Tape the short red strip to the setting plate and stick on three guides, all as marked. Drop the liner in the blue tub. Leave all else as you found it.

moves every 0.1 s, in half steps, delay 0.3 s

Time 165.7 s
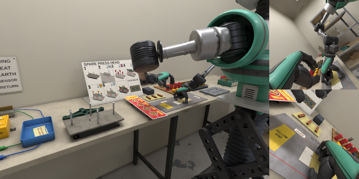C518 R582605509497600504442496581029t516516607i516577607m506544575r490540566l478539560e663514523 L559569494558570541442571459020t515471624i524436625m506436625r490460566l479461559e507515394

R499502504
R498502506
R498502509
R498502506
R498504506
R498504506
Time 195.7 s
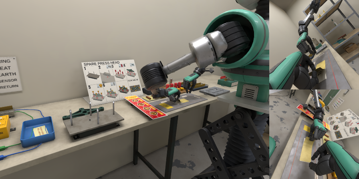C518 R599588521497600499404497471000t515536624i516558625m506543574r490540566l478539560e698503520 L577599507552577538438564455000t518462607i519450608m507455562r490457556l478458551e519536411

R490504494502484501500
hold
R502500501500500500500
R502500501
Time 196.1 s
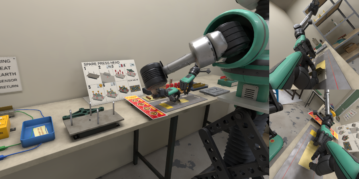C518 R594590518497600498415497448000t515536624i516558625m506543574r490540566l478539560e690507523 L577599507552577538438564455000t518462607i519450608m507455562r490457556l478458551e519536411

hold
R498502499
R498514496
R496528492e487508502
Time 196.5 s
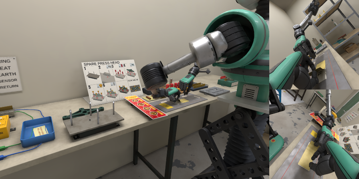C518 R594590518497600498416497446000t515536624i516558625m506543574r490540566l478539560e689508523 L577599507552577538438564455000t518462607i519450608m507455562r490457556l478458551e519536411

R495536490500498500500e482510503
R495536493
R498528496
R500520497
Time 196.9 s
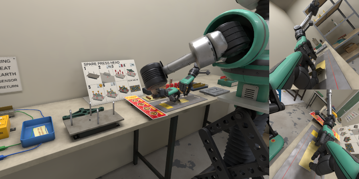C518 R594593517497600498416497446000t515536624i516558625m506543574r490540566l478539560e688509523 L577599507552577538438564455000t518462607i519450608m507455562r490457556l478458551e518536411

R498512499
R500510500
R500508500
R500508500
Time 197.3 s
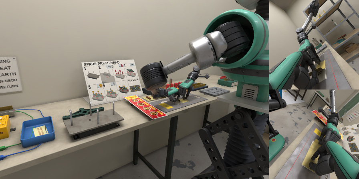C518 R593599517497600498416496445000t515536624i516558625m506543574r490540566l478539560e686512523 L577599507552577538438564455000t518462607i519450608m507455562r490457556l478458551e519536411

R501510498
R501512498t499499501
hold
Rt498499501
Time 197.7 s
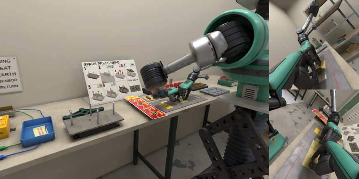C518 R593600517497600498416496445000t516536624i516558625m506543574r490540566l478539560e685512523 L577599507552577538438564455000t518462607i519450608m507455562r490457556l478458551e519536411

hold
R501512498497500500500t498498500
hold
Rt498498500
hold
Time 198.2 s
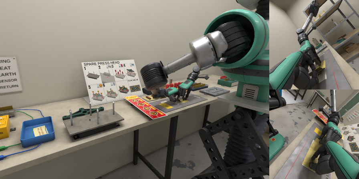C518 R593600517497600498416497446000t516537624i516558625m506543574r490540566l478539560e685512523 L577599507552577538438564455000t518462607i519450608m507455562r490457556l478458551e519536411

Rt497498501 Lt502490495i502508494
R503508500 L498496499t500500499i500501500
Lt500501500i500499500
L498494499t500502500i500498501
R500508500 L495494496t500502499
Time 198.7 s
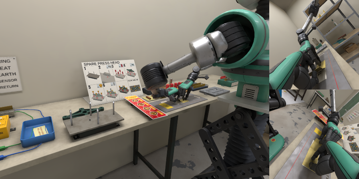C518 R593600517497600497416496446000t516536624i516558625m506543574r490540566l478539560e685512523 L577599507552577538438564455000t518462607i519450608m507455562r490457556l478458551e519536411

L491494495t500503499i499497500
L486496491t501507498i499490499m500501504r500502503l501502502
L481496489t501507498m500502507r500503504l500501502
Rt497497500 L475496487t501505497i499493500m500501505r500502506l500501504
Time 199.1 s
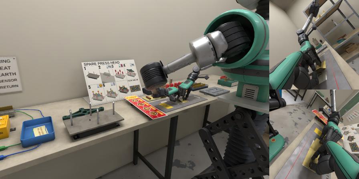C518 R593600516497600497416496446000t515536624i516558625m506543574r490540566l478539560e685512523 L578598506552577538438564455000t517465608i519449609m507455562r490457556l478458551e518536411

L472494484t501501498m500500506l500501503
Rt497496500 L473486482t500497499m500500506r500500503l501502504
R502508501 L464468478t500494499r500500502l501502503
Rt498498501 L457454474495500506500m500500502r500500502l501501504
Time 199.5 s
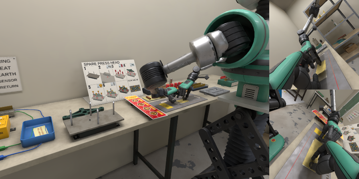C518 R593600516497600497416496446000t515536624i516558625m506543574r490540566l478539560e685512523 L574598504551577538438564455010t518473606i518439608m507456568r490460561l478459554e517535408

L457450474487502515500t500497500m500500501r500500502l501500502
Rt498498501 L460452476481502526500t500499501r500500502l501500502
L464454478477502530500r500500502l500500501
L466456479476504532500
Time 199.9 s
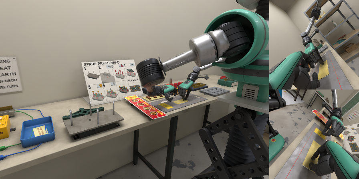C518 R593600516497600497416496446000t515535624i516558625m506543574r490540566l478539560e685512523 L568593500550578537437563454005t518468605i518439608m507457574r490460563l478461557e513530403

L466456479476504532500
L464456480476504535500e490418505
L466456479476502535500e496418507
L466456479474502533500
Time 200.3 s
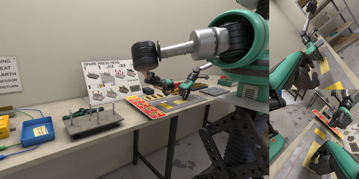C518 R593600516497600497416496446000t515536624i516558625m506543574r490540566l478539560e685512523 L559583494532592522425539447004t518467606i518439608m507457574r490460566l479461560e506508401

L466456479476502532500
L473466485481502526500
L485482493488502514500
hold
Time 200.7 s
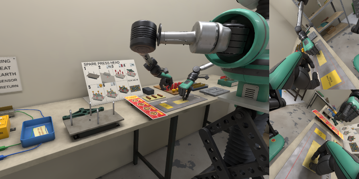C518 R593600516497600497416496446000t515536624i516558625m506543574r490540566l478539560e685512523 L551574489510599506418512445004t518467606i518439608m507457574r490460566l478461560e506492402

hold
L500500503500500500500
hold
R502504501
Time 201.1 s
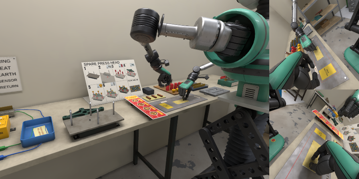C518 R593600516497600497416496446000t515536624i516558625m506543574r490540566l478539560e685512523 L548571487501600499416501445004t518467606i518439608m507457574r490460566l478461560e507489403

R502502501t499498501
R502496501
R496490499
R469490481t500499500
R444492464t501501499
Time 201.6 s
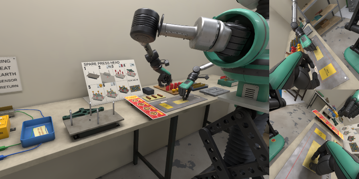C518 R593600516497600497416496446000t515536625i516558625m506543574r490540566l478539560e686512523 L548571487501600499416501445004t518467606i518439608m507457574r490460566l478461560e507489403

R452502467t501502499
R479510488
R498516499e490500502
R503514500e493500502
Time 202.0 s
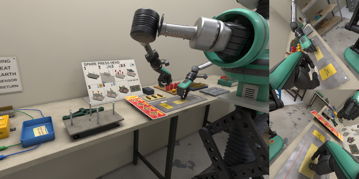C518 R586598512497600497416496445001t514535625i516558625m506543574r490540566l478539560e679512524 L548571487501600499416501445004t518467606i518439608m507457574r490460566l478461560e507489403

R503512500e497504500
R501510498
R501506498
R501502498
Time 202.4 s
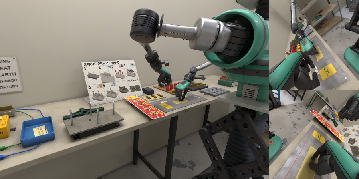C518 R585600511497600497416496446000t515536624i516558625m506543574r490540566l478539560e678512524 L548571487501600499416501445004t518467606i518439608m507457574r490460566l478461560e507489403

R501496498
R497490497t500499501
R483488489
R471492481
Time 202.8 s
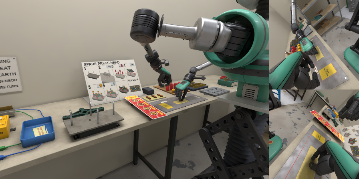C518 R585600511497600497416496446000t515536624i516558625m506543574r490540566l478539560e678512524 L548571487501600499416501445004t518467606i518439608m507457574r490460566l478461560e507489403

R477502483
R490510494t500501499
R498514499
R500514500
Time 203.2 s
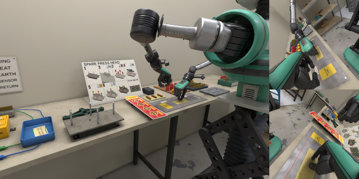C518 R581598509497600497416496446000t515535625i516558625m506543574r490540566l478539560e675512524 L548571487501600499416501445004t518467606i518439608m507457574r490460566l478461560e507489403

hold
hold
R501506498t500499501
R501502498
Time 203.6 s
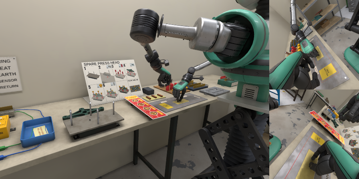C518 R581600509497600497416496446000t515536624i516558625m506543574r490540566l478539560e674513524 L548571487501600499416501445004t518467606i518439608m507457574r490460566l478461560e507489403

R503496500500500500500
R498490499
R485488490
R471492481e472492502
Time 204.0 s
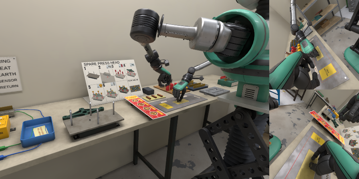C518 R581600509497600497416496446000t515536624i516558625m506543574r490540566l478539560e674513524 L548571487501600499416501445004t518467606i518439608m507457574r490460566l478461560e507489403

R474502484
R488510493 L498500499
R498514499
R503514500
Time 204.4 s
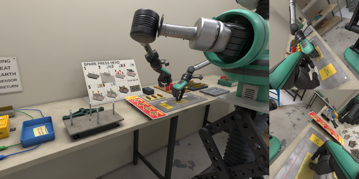C518 R578598507497600497416496446000t515535625i516558625m506543574r490540566l478539560e672512524 L548571487501600499416501445004t518467606i518439608m507457574r490460566l478461560e507489403

R503512500
hold
R500508500
R500502500
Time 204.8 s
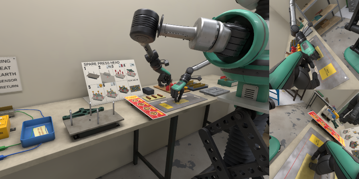C518 R576600506497600498416496446000t515536625i516558625m506543574r490540566l478539560e670512524 L548571487501600499416501445004t518467606i518439608m507457574r490460566l478461560e507489403

R501496498t499500499
R503488500
R503474500
R503460503
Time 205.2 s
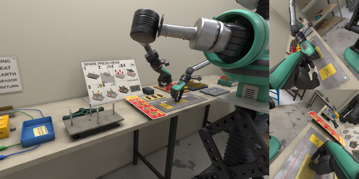C518 R576600506497600498416496446000t515536625i516558625m506543574r490540566l478539560e670512524 L548571487501600499416501445004t518467606i518439608m507457574r490460566l478461560e507489403

R509446505t500500501e517468504
R514440509e523464504
R510458506
hold
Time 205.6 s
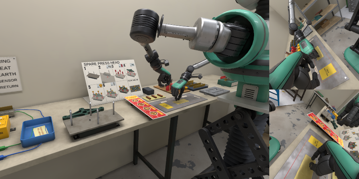C518 R577595506497600498416496446000t515536624i516558625m506543574r490540566l478539560e672510525 L548571487501600499416501445004t518467606i518439608m507457574r490460566l478461560e507489403

hold
hold
hold
hold
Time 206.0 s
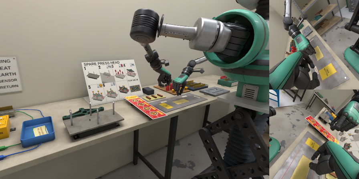C518 R579587507497600498416496446000t514536625i516558625m506543574r490540566l478539560e675505525 L548571487501600499416501445004t518467606i518439608m507457574r490460566l478461560e507489403

R500498500 Lt500504504i500497505m499500504
Lt500515514i499483515m499495523
Lt499531518i500468517m498473543
Lt499539513i505464511m499449546
Lt498529505i505473502m499448529
Lt498516498i506488498m503460509
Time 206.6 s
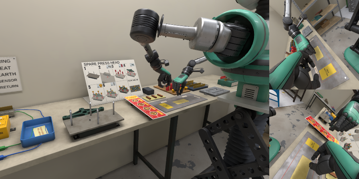C518 R579587507497600497416496446000t514536625i516558625m506543574r490540566l478539560e675505525 L548571487501600499416501445029t518481620i517422623m505453597r490460566l478461560e507489403

Lt498506498i503495499m502480500
hold
hold
Lt500501500
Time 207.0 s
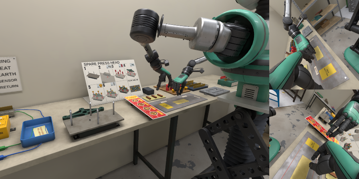C518 R579587507497600497416496446000t514536625i516558625m506543574r490540566l478539560e675505525 L548571487501600499416501445096t515510624i523396625m506397626r490460566l478461560e507489403

hold
B500498500
B500489500
B501475500
B501462501
B502457501
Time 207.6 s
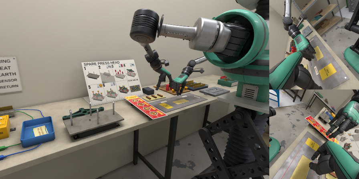C518 R579587507497600498416496446000t514536625i516558625m506543574r490540566l478539560e675505525 L548571487501600499416501445096t515512623i524394624m506394625r490460566l478461560e507489403

B501462500
B501474500
hold
hold
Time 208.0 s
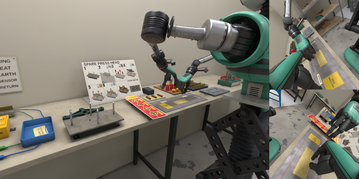C518 R591587516497600497416496445000t514536625i516558625m506543574r490540566l478539560e685505533 L561571496501600499417501445096t515512623i524394624m506394625r490460566l478461560e517489410

hold
hold
hold
hold
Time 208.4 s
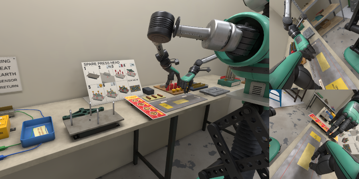C518 R594587518497600498416496445000t514536625i516558625m506543574r490540566l478539560e691505536 L563571497501600500417501445096t515512623i524394624m506394625r490460566l478461560e522489414

hold
hold
hold
hold
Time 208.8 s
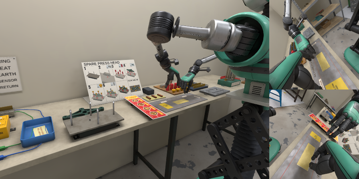C518 R595587519497600497416496445000t514536625i516558625m506543574r490540566l478539560e691505536 L564571498501600499417500445096t515512623i524394624m506394625r490460566l478461560e522489414

hold
L505498504
L509496508505500497500
L514490517512502492500e498502499
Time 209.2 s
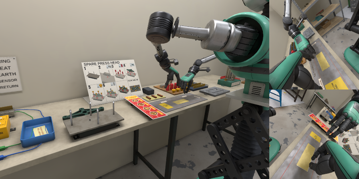C518 R594587518497600498416496445000t514536625i516558625m506543574r490540566l478539560e691505536 L563571498501600499417501445096t515512623i524394624m506394625r490460566l478461560e522489414

L521484525519502490500e500504503
L527478539526500488500e500504506
L531472550533498486500e499510502
L531464560539496485500e499512502
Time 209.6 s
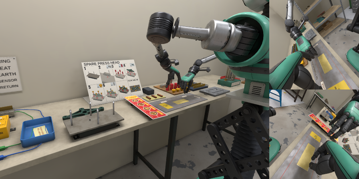C518 R594587518497600497416496445000t514536625i516558625m506543574r490540566l478539560e691505536 L566570500505600505416506446096t515512623i524394624m506394625r490460566l478461560e522489414

L524458568543490486500e499516504
L513454574546484489500e499514502
L499460575545476493500e499518504
L482462574541468501500e499518502
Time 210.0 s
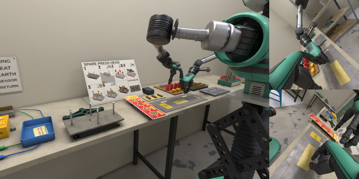C518 R594587518497600498416496445000t514536625i516558625m506543574r490540566l478539560e691505536 L572562514514594531420529448096t515512623i524394624m506394625r490460566l478461560e522491415

L464474567533462507500e499522504
L449486557524456515500e499522502
L437506541512454520500e500524506
L430530517495454527500e500524503
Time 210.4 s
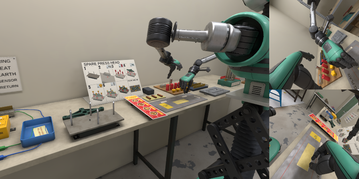C518 R594587518497600497416496445000t514536625i516558625m506543574r490540566l478539560e691505536 L570556528507583555430544444096t515512623i524394624m506394625r490460566l478461560e522494417

L430548496480458533500e500526503
L437556475468466538500e502520510
L446544465458476546500e502512513
L451526459452488554500e506504524
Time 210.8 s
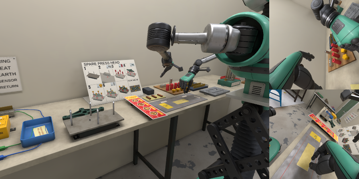C518 R594587518497600497416496445000t514536625i516558625m506543574r490540566l478539560e691505536 L556558535477579557443536426096t515512623i524394624m506394625r490460566l478461560e522498418

L450514450443494552500e506498524
L445512435438496542500e506500521
L442516420433494530500e502506507
L448516409430496517500e502510504
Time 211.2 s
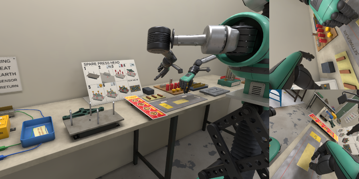C518 R594587518497600498416496445000t514536625i516558625m506543574r490540566l478539560e691505536 L544566527445578528449495414096t515512623i524394624m506394625r490460566l478461560e523500420

L461510407431500510500e502510504
L474502413435506503500e500510500
L488496422440510496500e500510500
L494492432448510493500e502508504
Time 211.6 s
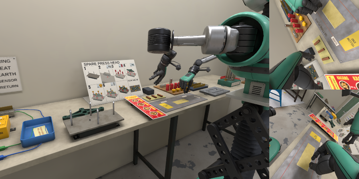C518 R594587518497600498416496445000t514536625i516558625m506543574r490540566l478539560e691505536 L532569507430571488455444430096t515512623i524394624m506394625r490460566l478461560e524502422

L498490443458510491500e502506504
L499488455467508490500e500502500
L500490466475508492500e500502500
L501492480484504494500
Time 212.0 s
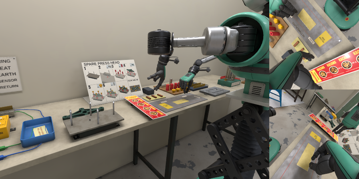C518 R594587518497600497416496445000t514536625i516558625m506543574r490540566l478539560e691505536 L531568493431566471449427455096t515512623i524394624m506394625r490460566l478461560e524503422

hold
L501500498497500500500
L500500500
hold
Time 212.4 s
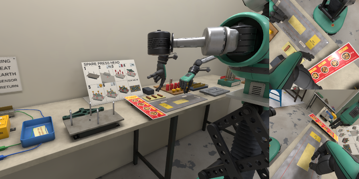C518 R594587518497600497416496445000t514536625i516558625m506543574r490540566l478539560e691505536 L531566487433565464443424469096t515512623i524394624m506394625r490460566l478461560e524504422

hold
L499542502t500496501i500508501m500504500
L499586502t500491501i500513501m500509500
L500614500t500489501i500515501m500512500
L500606500t500487500i500512500m500512500
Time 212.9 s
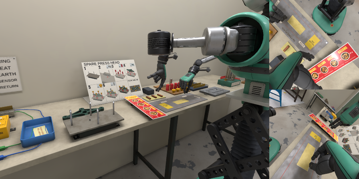C518 R594587518497600497416496445000t514536625i516558625m506543574r490540566l478539560e691505536 L531566487432564464443423470096t515512623i524394624m506394625r490460566l478461560e524504422

L502568501t500488500i500512500m500512500
L503526500t500487500i500511500m500512500
Lt500486500i500512500m500512500
L501500498t500487500i500512500m500512500
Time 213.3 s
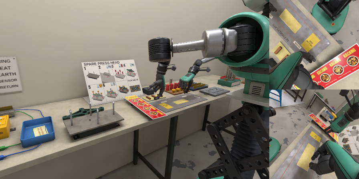C518 R594587518497600497416496445000t514536625i516558625m506543574r490540566l478539560e691505536 L531585487432564463444423470078t515501624i524410625m506406625r490460566l478461560e525512425

Lt500489500i500507500m500512500
Lt500491500i500505500m500510500
Lt500498500i500503500m500505500
Lt500498500m500503500
